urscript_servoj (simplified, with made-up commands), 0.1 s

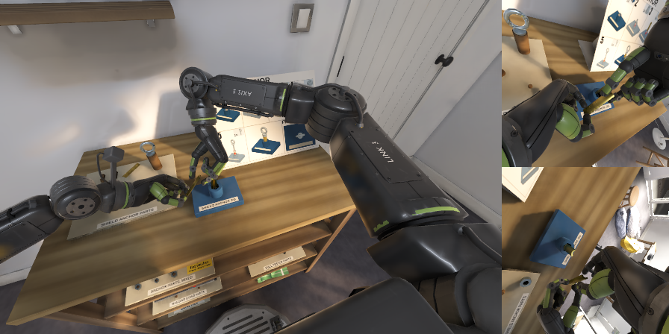R joints 96 16 -90 71 -58 105 -21, 445 -4 138, -29 66 -69, -41 -74 -54, 8, tips 15 30 125, 15 64 125, 7 44 74, -10 40 66, -21 39 59. L joints 71 53 -80 116 84 -40 78, 431 34 90, -32 -79 -53, -93 15 34, 7, tips 17 -28 106, 19 -56 108, 7 -44 66, -10 -41 59, -21 -41 53. Torso joints 367. Base. Camera 100 -26 498, 66 -23 -71, -33 -94 0
right: servoj([1.6742, 0.2748, -1.5662, 1.2462, -1.0055, 1.8251, -0.3700])
right: rq_move(233)
right: set_thumb([0.015, 0.030, 0.125])
right: set_index([0.015, 0.064, 0.125])
right: set_middle([0.007, 0.044, 0.074])
right: set_ring([-0.010, 0.040, 0.066])
right: set_little([-0.021, 0.039, 0.059])
left: servoj([1.2375, 0.9222, -1.3903, 2.0215, 1.4687, -0.6901, 1.3616])
left: rq_move(237)
left: set_thumb([0.017, -0.028, 0.106])
left: set_index([0.019, -0.056, 0.108])
left: set_middle([0.007, -0.044, 0.066])
left: set_ring([-0.010, -0.041, 0.059])
left: set_little([-0.021, -0.041, 0.053])
set_torso([0.367])
set_base([0.000, 0.000, 0.0000])

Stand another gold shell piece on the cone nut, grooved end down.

right: servoj([1.6740, 0.2755, -1.5657, 1.2470, -1.0059, 1.8245, -0.3695])
right: rq_move(249)
right: set_thumb([0.015, 0.035, 0.125])
right: set_index([0.015, 0.060, 0.125])
right: set_middle([0.007, 0.044, 0.073])
left: rq_move(244)
left: set_thumb([0.017, -0.030, 0.105])
left: set_index([0.019, -0.053, 0.106])
left: set_middle([0.007, -0.045, 0.066])
left: set_ring([-0.010, -0.042, 0.059])
left: set_little([-0.021, -0.041, 0.054])
set_base([0.000, 0.000, -0.0001])
